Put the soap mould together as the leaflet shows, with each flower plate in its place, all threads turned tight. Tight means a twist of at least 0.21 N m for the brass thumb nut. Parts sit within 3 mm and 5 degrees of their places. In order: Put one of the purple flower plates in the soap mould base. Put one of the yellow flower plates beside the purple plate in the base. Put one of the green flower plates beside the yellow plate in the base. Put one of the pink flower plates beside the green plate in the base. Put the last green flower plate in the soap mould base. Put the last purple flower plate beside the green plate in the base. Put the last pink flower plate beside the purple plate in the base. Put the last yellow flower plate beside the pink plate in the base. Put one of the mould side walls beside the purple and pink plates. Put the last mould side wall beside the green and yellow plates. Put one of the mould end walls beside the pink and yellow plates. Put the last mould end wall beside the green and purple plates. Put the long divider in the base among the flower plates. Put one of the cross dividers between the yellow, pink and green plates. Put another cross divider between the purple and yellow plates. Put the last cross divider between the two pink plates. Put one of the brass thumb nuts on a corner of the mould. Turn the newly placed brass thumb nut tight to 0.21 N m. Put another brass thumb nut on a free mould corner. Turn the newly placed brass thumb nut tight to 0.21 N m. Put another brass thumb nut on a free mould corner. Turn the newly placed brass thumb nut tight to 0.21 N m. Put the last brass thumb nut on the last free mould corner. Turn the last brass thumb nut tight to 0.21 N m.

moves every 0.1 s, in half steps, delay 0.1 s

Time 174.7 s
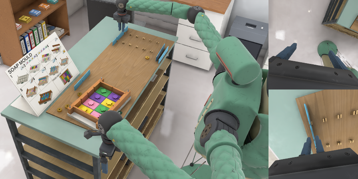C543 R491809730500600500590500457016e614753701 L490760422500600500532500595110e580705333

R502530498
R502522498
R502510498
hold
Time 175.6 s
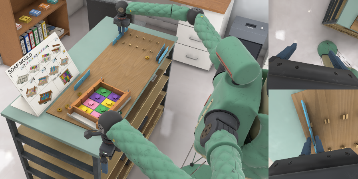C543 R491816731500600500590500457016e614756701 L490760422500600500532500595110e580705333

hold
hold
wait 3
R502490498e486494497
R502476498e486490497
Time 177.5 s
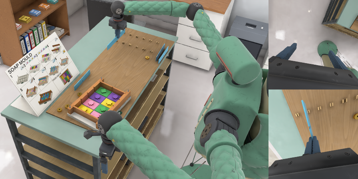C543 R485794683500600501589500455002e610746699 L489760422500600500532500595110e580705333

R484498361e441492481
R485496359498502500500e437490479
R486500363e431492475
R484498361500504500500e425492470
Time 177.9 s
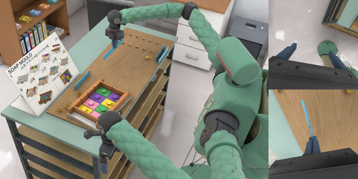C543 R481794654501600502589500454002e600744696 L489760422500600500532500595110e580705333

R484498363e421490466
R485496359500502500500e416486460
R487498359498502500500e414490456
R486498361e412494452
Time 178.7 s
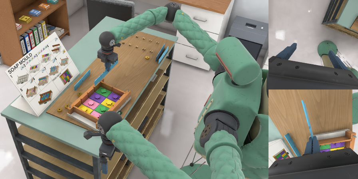C543 R474794597501600503587500450002e568738679 L489760422500600500532500595110e580705333

R486498361500502500500e408492422
R486496365e412492418
R488496381500502500500
R490500403
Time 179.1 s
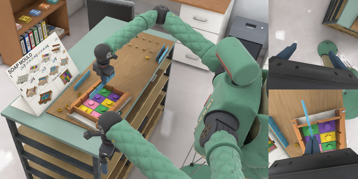C543 R471794568502600503586500449002e551735664 L489760422500600500532500595110e580705333

R497506440498502502500
R501512474
R502518496
R502520500500500500500
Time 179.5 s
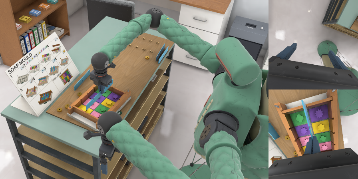C543 R469796553501600503585500448002e542735655 L489760422500600500532500595110e580705333

R502514500
hold
hold
hold
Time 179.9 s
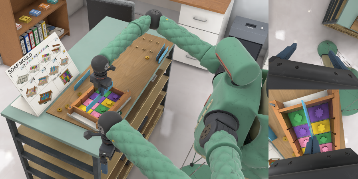C543 R469799553501600503585500448002e542737655 L489760422500600500532500595110e580705333

hold
hold
R502498504
R504498506
hold
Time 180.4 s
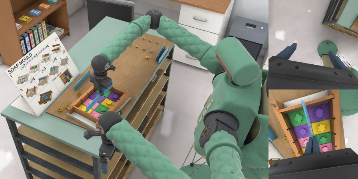C543 R469799554501600503585500448002e542737655 L489760422500600500532500595110e580705333

hold
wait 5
R500500502
R500502502
hold
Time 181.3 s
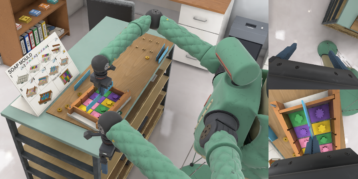C543 R469799554501600503585500448002e542737655 L489760422500600500532500595110e580705333

R502502500
R502502500
R502504500
R502502502
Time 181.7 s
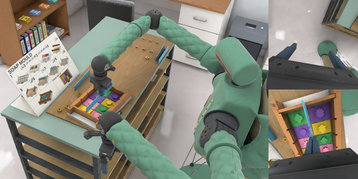C543 R469800554501600503585500448002e542737655 L489760422500600500532500595110e580705333

R504502500
R502500500498500502500
R502500500
R502500500498500502500
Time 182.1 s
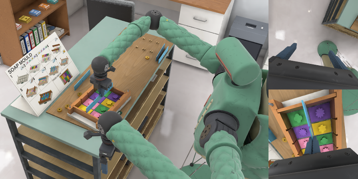C543 R469801554501600502585500448002e542738655 L489760422500600500532500595110e580705333

R502502500498500502500
R502502502496500502500
R504504502
R504506502
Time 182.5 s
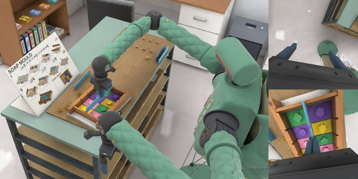C543 R469802554500600500585500448002e542739656 L489760422500600500532500595110e580705333

R504508502
R502508502
R502508500
R502508500
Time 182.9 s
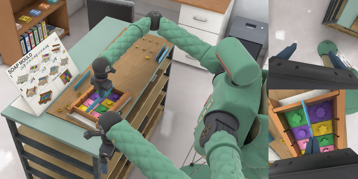C543 R469804554500600500585500448002e542741657 L489760422500600500532500595110e580705333

R502508500
R502508502
R502508502
R504508500
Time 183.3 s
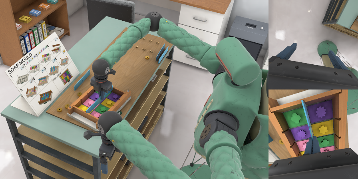C543 R469807554500600500585500448002e542742657 L489760422500600500532500595110e580705333

R504508500
R502508500
R502508502
R502510502
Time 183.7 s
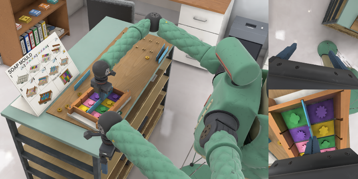C543 R469809554500600500585500448002e542743657 L489760422500600500532500595110e580705333

R502506502e492504492
Re494500494
R502498500e496508498
hold
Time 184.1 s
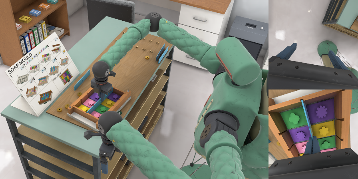C543 R469810554500600500585500448002e542743657 L490760422500600500532500595110e580705333

hold
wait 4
R504498500
hold
R504500500
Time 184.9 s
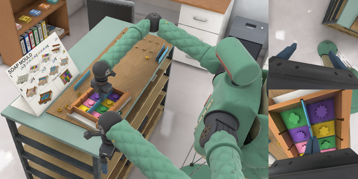C543 R469810554500600500585500448002e542743657 L489760422500600500532500595110e580705333

hold
R502500502
R500500504
hold
hold
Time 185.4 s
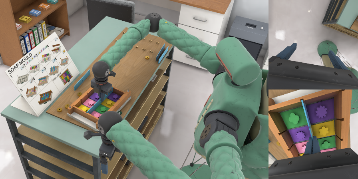C543 R469810554500600500585500448002e542744657 L490760422500600500532500595110e580705333

R502498500
hold
R504498500
hold
hold
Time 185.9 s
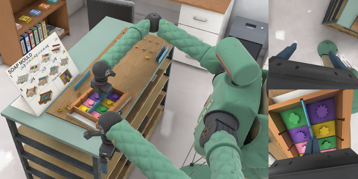C543 R469810554500600500585500448002e542744657 L489760422500600500532500595110e580705333

hold
R502500500500500500511
hold
hold
R502498502
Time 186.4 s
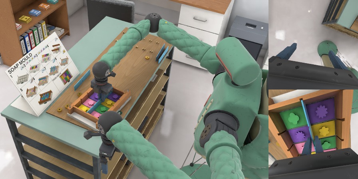C543 R469811554500600500585500448013e542744657 L489760422500600500532500595110e580705333

hold
hold
hold
R502488500
R502476500
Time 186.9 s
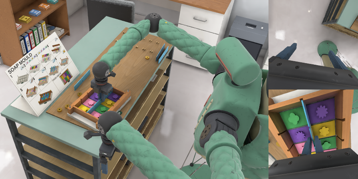C543 R469811554500600500585500448013e542744657 L489760422500600500532500595110e580705333

R502460502
R500452506500500500504
R489462520500498500500
R472480539
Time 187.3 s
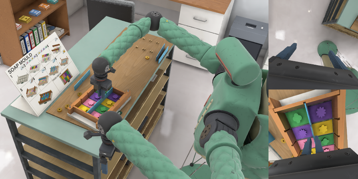C543 R468803554500600500585500448013e542741657 L489760422500600500532500595110e580705333

R449492568500494500500
R432496589500492500500
R423498603500492500500
R421498604500492502500e502510504
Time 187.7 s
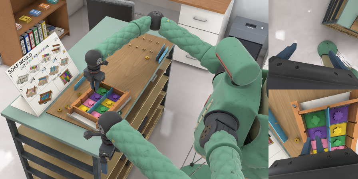C543 R457802569500600500588500452017e545742659 L489760422500600500532500595110e580705333

R421496604500492502500
R421496602502492502500
R432498589502494500500
R447500570500494500500
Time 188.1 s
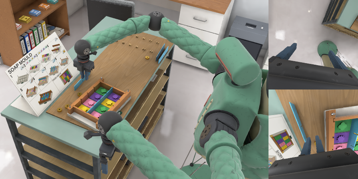C543 R440802590500600500590500456017e546743661 L490760422500600500532500595110e580705333

R470506543
R489514518
R498518506
R502520500
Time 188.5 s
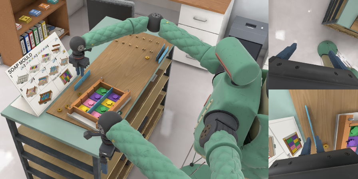C543 R434804598500600500591500458017e545746660 L489760422500600500532500595110e580705333

R502512500
hold
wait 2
R504498502
hold
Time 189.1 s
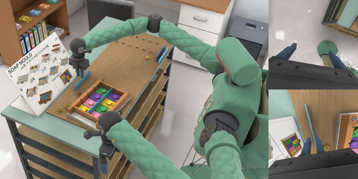C543 R434806598500600500591500458017e544747660 L489760422500600500532500595110e580705333

R504498500
hold
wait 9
R502500500
R502506500
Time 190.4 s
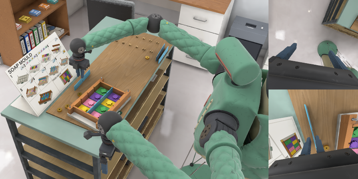C543 R434807598500600500591500458017e545747660 L489760422500600500532500595110e580705333

R502518500
R504528502
R504534502
R502532502
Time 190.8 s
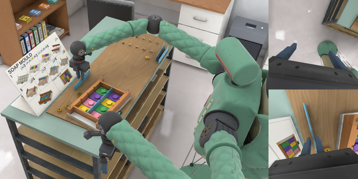C543 R434811598500600500591500458017e544749660 L489760422500600500532500595110e580705333

R502522500
R502512500
hold
hold
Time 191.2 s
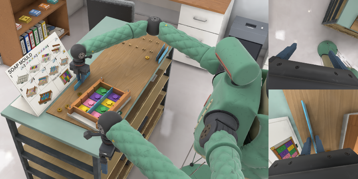C543 R434816598500600500591500458017e544752660 L489760422500600500532500595110e580705333

hold
R502498502502500500483
hold
hold
hold
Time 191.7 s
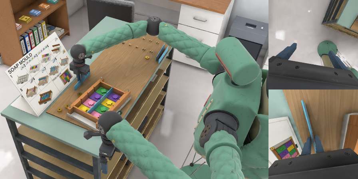C543 R434816598500600501591500458004e544752660 L489760422500600500532500595110e580705333

R504496500
hold
hold
hold
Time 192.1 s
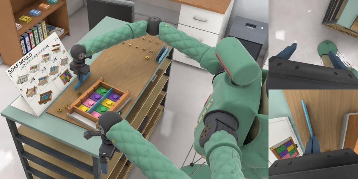C543 R434816597500600501591500458002e544752660 L489760422500600500532500595110e580705333

R502488502
R502476502
R504448500498498502500e494476492
R508426494498494500500
R521414475500478500500
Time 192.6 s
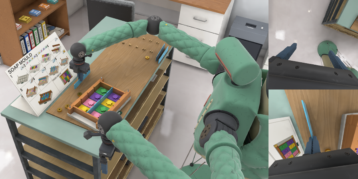C543 R434812598500600500591500459002e544749660 L489760422500600500532500595110e580705333

R538426452502460500500
R559450427502436500500
R574476407502418498500
R583494398502410498500
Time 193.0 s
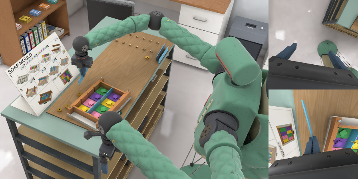C543 R441797588499600501599501485002e546742660 L490760422500600500532500595110e580705333

R583496394502408500500
R583498394502408500500e481500479
R583498394502410500500e477500475
R574498407502420500500e475504473
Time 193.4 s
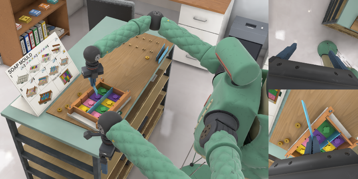C543 R458796566498600503587500549002e544741659 L489760422500600500532500595110e580705333

R562498423500432500500e477508475
R540500450500456500500
R521502477500480500500
R508508494
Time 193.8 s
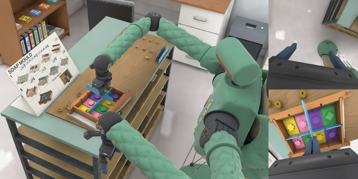C543 R470797550496600502554500584002e541741655 L489760422500600500532500595110e580705333

R504514500498498500500
R502510502
R502502502500500500500
hold
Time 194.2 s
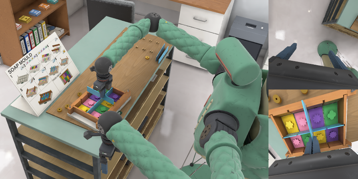C543 R471799549496600502552500585002e541743655 L489760422500600500532500595110e580705333

hold
hold
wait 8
R502500500
R502502496
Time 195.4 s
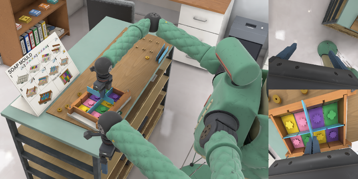C543 R471799549496600502552500585002e541742655 L489760422500600500532500595110e580705333

R502504496
R502502498
R502502502500500502500
R502502502
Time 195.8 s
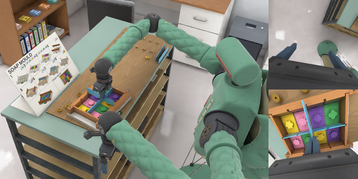C543 R471800549496600502552500585002e540743654 L489760422500600500532500595110e580705333

R502502502
R502502500
R502502500
R504500500500500498500
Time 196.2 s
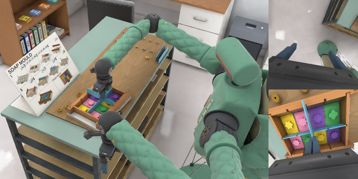C543 R471801549496600502552500585002e540744655 L489760422500600500532500595110e580705333

R504500500
R504500500498500498500
R504500500498500498500
R502500502498500498500
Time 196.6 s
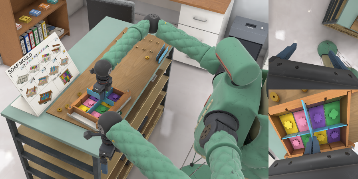C543 R471802548497600502552500585002e540744654 L489760422500600500532500595110e580705333

R502502502498500498500
R502504502498500498500
R502506502
R502508500
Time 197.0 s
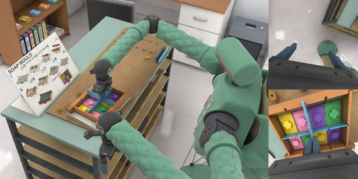C543 R471803549499600501552500585002e540745655 L489760422500600500532500595110e580705333

R502510500
R502510500
R502508502
R502508502
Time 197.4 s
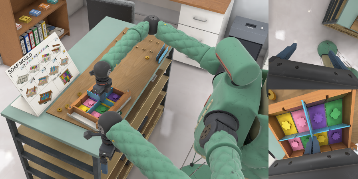C543 R471805548499600501552500585002e540747655 L489760422500600500532500595110e580705333

R502508502
R502508500
R502508500
R502508500
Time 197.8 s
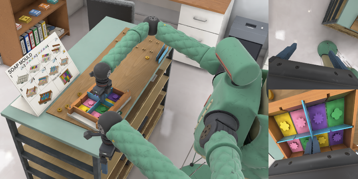C543 R471808549499600501552500585002e539748655 L489760422500600500532500595110e580705333

R502508502
R502508502
R504506502
R504502500
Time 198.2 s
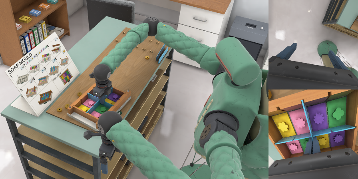C543 R470810549499600501552500585002e539749655 L489760422500600500532500595110e580705333

hold
hold
R502498502
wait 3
R502498500500500500511
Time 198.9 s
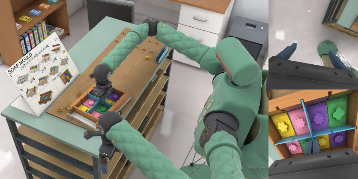C543 R471810549499600500552500585002e539750655 L489760422500600500532500595110e580705333

hold
hold
hold
hold
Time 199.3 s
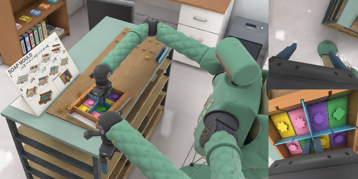C543 R471811549500600500552500585013e539750655 L489760422500600500532500595110e580705333

hold
R504496502
R504492502
R502484500
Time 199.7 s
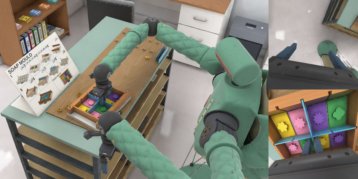C543 R471810549499600500552500585013e539750655 L489760422500600500532500595110e580705333

R502474500
R504458502
R511454513500504500504
R526466533500512500500
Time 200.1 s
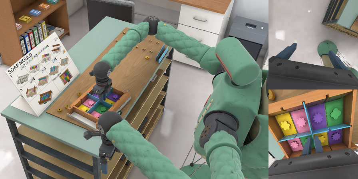C543 R471804549499600500552500585013e540747655 L489760422500600500532500595110e580705333

R547488560500520500500
R568496591500530500500
R581498610500536500500e592502588
R587498616500540500500e604500589
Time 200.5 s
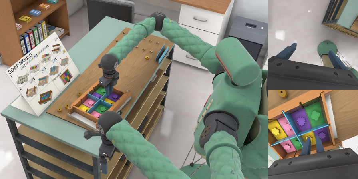C543 R481802563499600501566500575017e549746665 L489760422500600500532500595110e580705333

R589496614500540500500e610504585
R589496612500540500500e616506579
R587498614500538500500e623508574
R585500614500538498500e627514568
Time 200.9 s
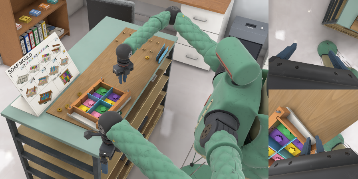C543 R499802586499600501584501554017e574746684 L490760422500600500532500595110e580705333

R587498616500540498500e631514560
R587498614500540498500e636514552
R587496614500538500500e642516545
R587498614500538500500e646520537
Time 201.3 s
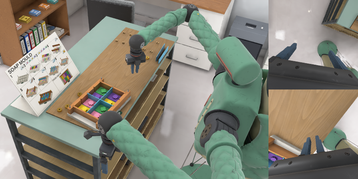C543 R517802610500600500596500528017e603748697 L490760422500600500532500595110e580705333

R585498612500538500500e645520527
R587498614500540498500
R589498616500540498500
R587498614500540500500
